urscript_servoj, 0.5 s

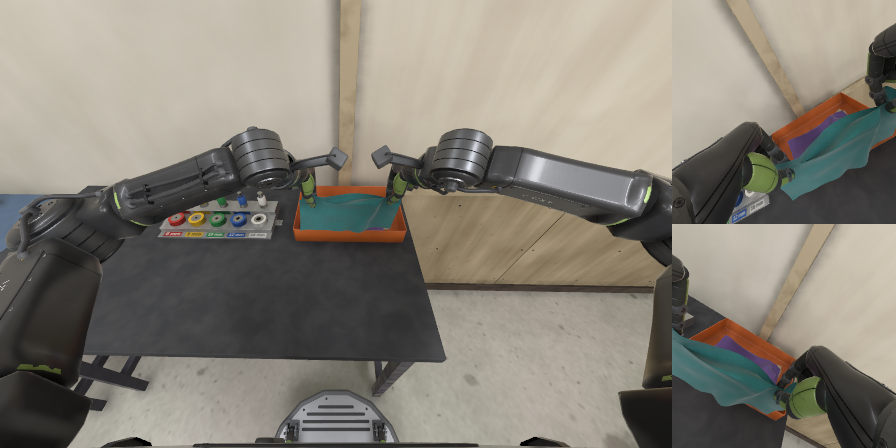R joints 94 48 -84 119 -124 75 -103, 511 -129 1061, 13 15 -98, 99 -1 13, 0, tips 16 40 123, 18 55 124, 7 45 62, -10 43 56, -22 42 51. L joints 83 33 -71 115 49 -87 76, 508 53 1061, 12 -15 -98, -99 3 -13, 0, tips 14 -37 125, 16 -52 126, 6 -45 63, -11 -43 56, -22 -42 51. Torso joints 426. Base. Head 0 46. Camera 104 -1 1397, 69 0 -72, 0 -100 0
servoj([1.6436, 0.8310, -1.4733, 2.0692, -2.1657, 1.3166, -1.7893]) # right
rq_move(255) # right
set_thumb([0.016, 0.040, 0.123]) # right
set_index([0.018, 0.055, 0.124]) # right
set_middle([0.007, 0.045, 0.062]) # right
set_ring([-0.010, 0.043, 0.056]) # right
set_little([-0.022, 0.042, 0.051]) # right
servoj([1.4423, 0.5782, -1.2393, 2.0070, 0.8548, -1.5256, 1.3314]) # left
rq_move(255) # left
set_thumb([0.014, -0.037, 0.125]) # left
set_index([0.016, -0.052, 0.126]) # left
set_middle([0.006, -0.045, 0.063]) # left
set_ring([-0.011, -0.043, 0.056]) # left
set_little([-0.022, -0.042, 0.051]) # left
set_torso([0.426])
set_base([0.000, 0.000, 0.0000])
set_head([-0.0006, 0.8011])

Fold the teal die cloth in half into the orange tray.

servoj([1.6136, 0.7852, -1.4847, 1.9123, -2.2004, 1.2328, -1.8640]) # right
set_thumb([0.017, 0.059, 0.116]) # right
set_index([0.019, 0.039, 0.117]) # right
set_ring([-0.010, 0.042, 0.056]) # right
set_little([-0.021, 0.042, 0.051]) # right
servoj([1.4471, 0.5259, -1.2732, 1.8341, 0.8241, -1.4202, 1.2560]) # left
rq_move(254) # left
set_thumb([0.016, -0.050, 0.121]) # left
set_index([0.019, -0.038, 0.121]) # left
set_ring([-0.011, -0.043, 0.055]) # left
set_base([0.000, 0.000, 0.0001])
